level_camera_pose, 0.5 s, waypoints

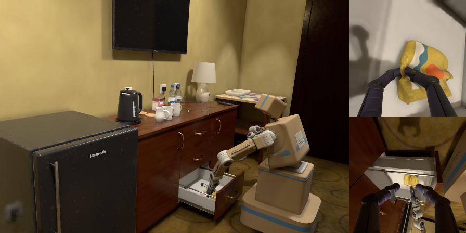R 622 868 2303, -51 82 -26, 70 22 -68, 33, tips 0 -25 146, 0 25 147. L 325 1102 2003, -10 85 51, 35 -45 82, 0, tips 0 0 144, 0 -16 145. Base. Camera 1232, 1 22 98, 100 -5 0
R655717826449582474570522432033t500500500i500500500 L581775751490585551535455582000t500500500i500500500 B500500500

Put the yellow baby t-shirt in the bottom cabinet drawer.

L581776751490585551535455582000t500481487i500533482
